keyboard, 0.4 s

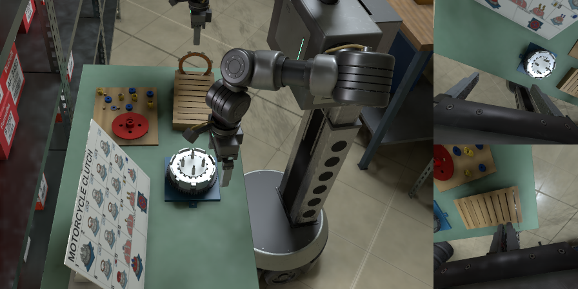R 19 947 1329, 2 99 -12, -5 13 99, 6. L 85 858 710, 0 100 0, -23 0 97, 110. Camera 1151, 7 74 67, 100 -9 0

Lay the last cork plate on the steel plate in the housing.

R> f33 w15 i3 e1 j1 z2
